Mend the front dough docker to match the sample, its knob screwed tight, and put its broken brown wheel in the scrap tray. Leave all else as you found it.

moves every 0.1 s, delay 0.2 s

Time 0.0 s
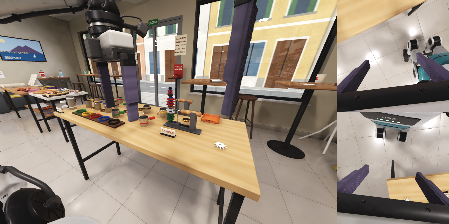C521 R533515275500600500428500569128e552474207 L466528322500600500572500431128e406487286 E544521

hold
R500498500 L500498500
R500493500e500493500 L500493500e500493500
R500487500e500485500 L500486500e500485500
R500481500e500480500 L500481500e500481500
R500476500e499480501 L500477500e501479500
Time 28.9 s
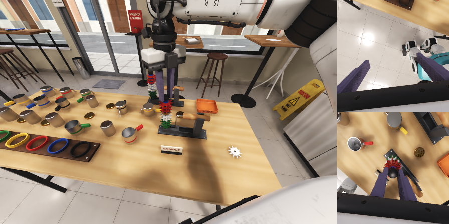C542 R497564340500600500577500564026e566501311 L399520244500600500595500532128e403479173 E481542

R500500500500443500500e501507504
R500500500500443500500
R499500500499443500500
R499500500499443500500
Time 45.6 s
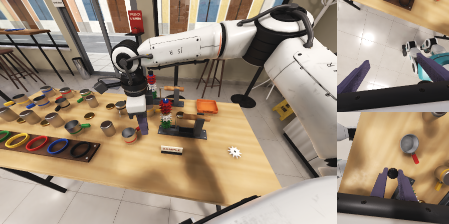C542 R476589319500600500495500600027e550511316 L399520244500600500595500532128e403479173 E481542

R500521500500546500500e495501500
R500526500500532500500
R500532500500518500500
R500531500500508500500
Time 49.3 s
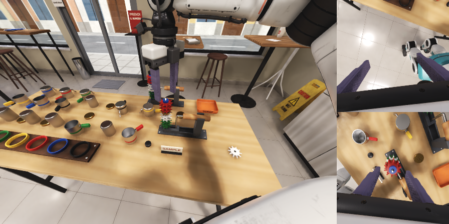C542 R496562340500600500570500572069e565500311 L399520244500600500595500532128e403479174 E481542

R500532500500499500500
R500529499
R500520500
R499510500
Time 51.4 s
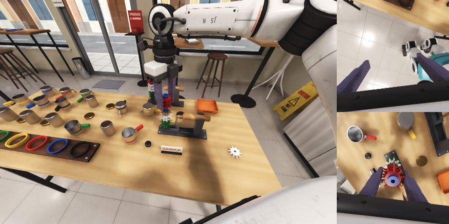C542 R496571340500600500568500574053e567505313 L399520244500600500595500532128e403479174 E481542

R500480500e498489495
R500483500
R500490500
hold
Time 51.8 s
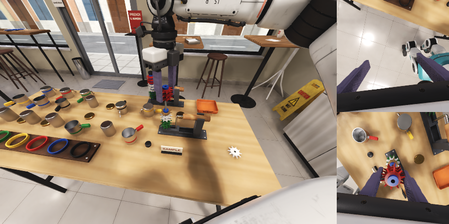C542 R496562340500600500568500574053e566501311 L399520244500600500595500532128e403479174 E481542

hold
R496500493
R491500485
R486500477
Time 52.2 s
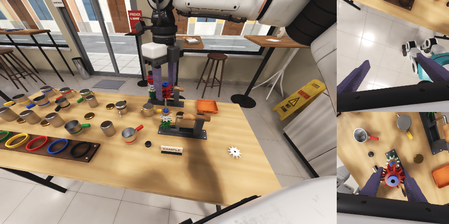C542 R496561339500600500568500573053e565500311 L399520244500600500595500532128e403479173 E481542

R484500473
R483500471
R482501470
R483504470
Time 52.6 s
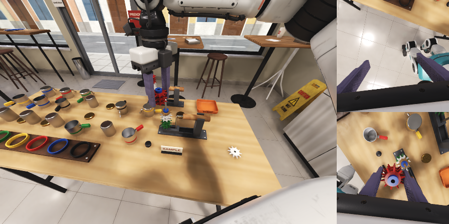C542 R490561329500600500568499574053e563498310 L399520244500600500595500532128e403479173 E481542

R483507471
R484510472
R484514473e487497497
R486519476
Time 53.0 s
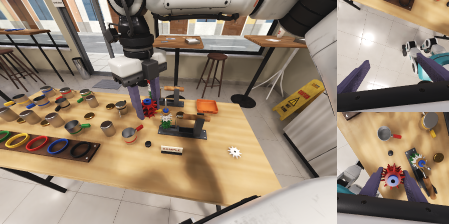C542 R481564314500600500568499574053e556496309 L399520244500600500595500532128e403479173 E481542

R488521479
R490523483
R492524487
R494524490
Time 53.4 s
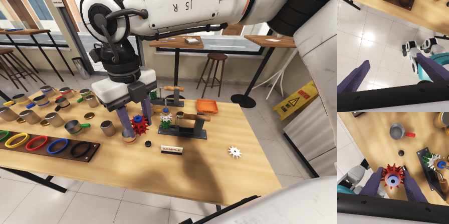C542 R476571306500600500568500574053e551496308 L399520244500600500595500532128e403479174 E481542

R496523493
R497523495
R498523497
R499524497
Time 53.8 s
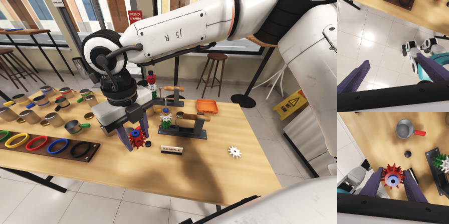C542 R474582301500600500568500574053e547499310 L399520244500600500595500532128e403479174 E481542

R499523499
R500523500
R500523500
R500523500e495506502
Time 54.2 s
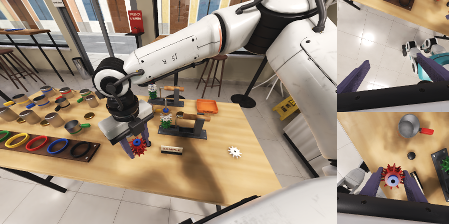C542 R473594301500600500568500574053e544504312 L399520244500600500595500532128e403479173 E481542

R500523500
R500523500
R500523499
R500520500
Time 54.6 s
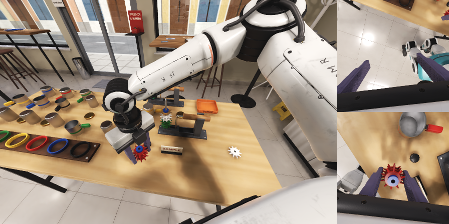C542 R473604301500600500568500574053e542507313 L399520244500600500595500532128e403479174 E481542

R500516500
R500513500
R499510500500500501512
R500505501
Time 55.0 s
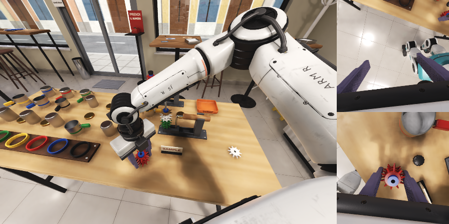C542 R474612300500600500568500574053e540512314 L399520244500600500595500532128e403479173 E481542

R501502500
hold
hold
hold
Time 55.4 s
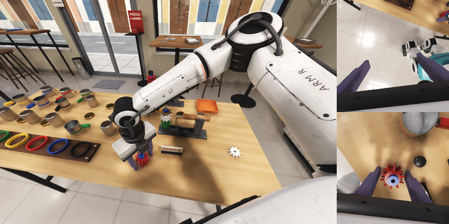C542 R473614300500600500568500574065e539513315 L399520244500600500595500532128e403479173 E481542

R500492500
R500482500
R500470500
R500460500
R500451501
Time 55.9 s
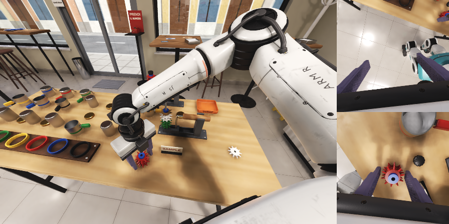C542 R473610300500600500568500574065e540511314 L399520244500600500595500532128e403479173 E481542

R500445501
R502442504
R505443508500500499494e513477489
R510447516
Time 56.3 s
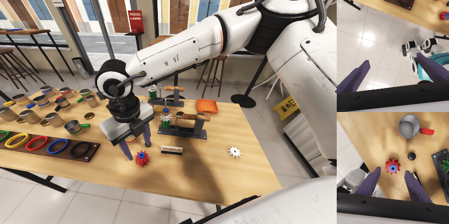C542 R473586301499600500568501574065e547500310 L399520244500600500595500532128e403479173 E481542

R514452525500500500487
R520462535
R525472542500500499493
R527484546
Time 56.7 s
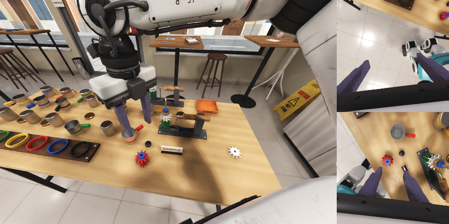C542 R479563310499600500568500574052e556494308 L399520244500600500595500532128e403479174 E481542

R527492547500500499495
R524498541
R519500532
R514504524
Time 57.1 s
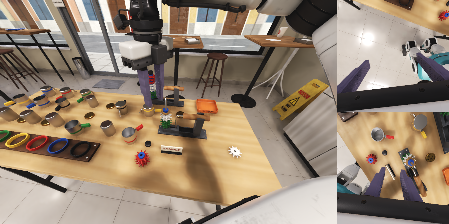C542 R490556330500600499568501574040e563497310 L399520244500600500595500532128e403479173 E481542

R510507517
R506511510
R502513504500500500497e503502501
R500508501500500500497
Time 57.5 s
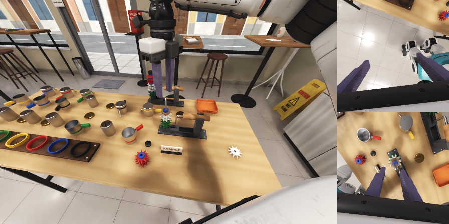C542 R496559339500600500568500574040e565500311 L399520244500600500595500532128e403479173 E481542

hold
hold
hold
hold
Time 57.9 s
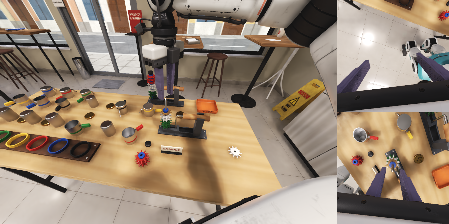C542 R497562340500600500568500574037e565500311 L399520244500600500595500532128e403479173 E481542

R500507499
R499514499
R499521500
R500526500
R500529500
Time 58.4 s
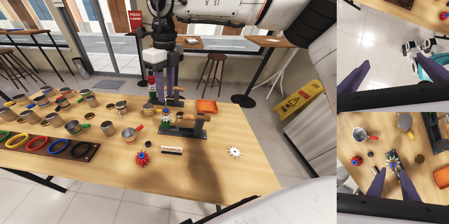C542 R496566340500600500568500574037e566503312 L399520244500600500595500532128e403479173 E481542

R500527500
R500521500
R500514500
R500507500
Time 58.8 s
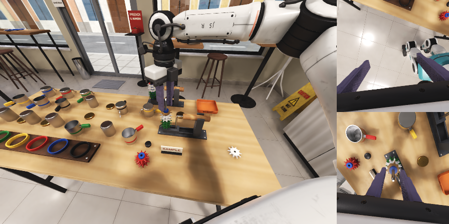C542 R496577340500600500568500574037e567506314 L399520244500600500595500532128e403479173 E481542

R500502500
hold
R500500500500500500480
hold
hold
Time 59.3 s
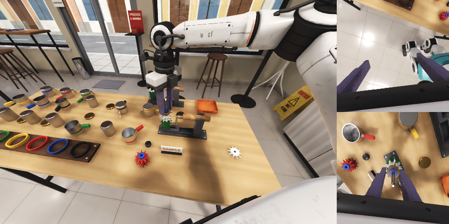C542 R496581340500600500568500574037e567508315 L399520244500600500595500532128e403479173 E481542

hold
hold
hold
R500500500500500500492
